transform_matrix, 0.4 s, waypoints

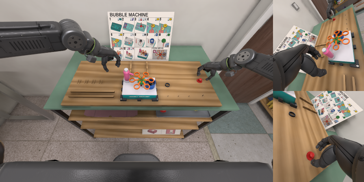R 561 -393 60, 0 0 -100, 77 64 0, 38, tips 13 14 104, 20 65 105, 5 65 105, -8 34 56, -18 33 50. L 508 114 179, 1 0 -100, -65 76 0, 43, tips 13 -12 105, 20 -67 105, 5 -67 106, -8 -34 55, -18 -33 49. Base. Head 0 54. Camera 127 -1 522, 58 0 -82, 0 -100 0
right matrix: -0.637 0.771 -0.003 0.561 0.771 0.637 0.004 -0.393 0.005 0.000 -1.000 0.060; gripper: 0.038; thumb: 0.013 0.014 0.104; index: 0.020 0.065 0.105; middle: 0.005 0.065 0.105; ring: -0.008 0.034 0.056; little: -0.018 0.033 0.050
left matrix: -0.760 -0.650 0.005 0.508 -0.650 0.760 -0.002 0.114 -0.003 -0.005 -1.000 0.179; gripper: 0.043; thumb: 0.013 -0.012 0.105; index: 0.020 -0.067 0.105; middle: 0.005 -0.067 0.106; ring: -0.008 -0.034 0.055; little: -0.018 -0.033 0.049
base: 0.000 0.000 0.000
head: 0.002 0.951

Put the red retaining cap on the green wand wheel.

right matrix: -0.636 0.771 -0.003 0.561 0.771 0.636 0.002 -0.392 0.003 -0.001 -1.000 0.060; thumb: 0.013 0.013 0.104; index: 0.020 0.064 0.105; little: -0.017 0.033 0.050
left matrix: -0.865 -0.502 -0.001 0.481 -0.502 0.865 -0.004 0.196 0.003 -0.003 -1.000 0.161; gripper: 0.042; ring: -0.009 -0.034 0.055
